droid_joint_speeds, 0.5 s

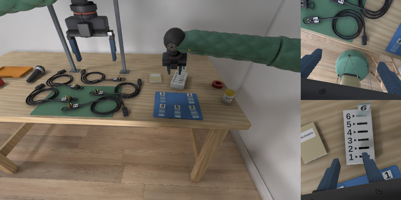R joints 95 41 -91 109 -111 91 80, 811 -152 96, 39 -16 -91, -22 -97 8, 44. L joints 112 49 -88 119 111 -99 72, 620 168 264, 0 0 -100, 0 -100 0, 110. Torso joints 475. Camera 147 -2 464, 76 -2 -64, -3 -100 0

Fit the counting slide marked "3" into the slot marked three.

[-0.12, -0.17, 0.15, -0.31, 0.90, 0.29, -0.31, 0.60, 0.00, 0.00, 0.00, 0.00, 0.00, 0.00, 0.00, 0.00, 0.000]
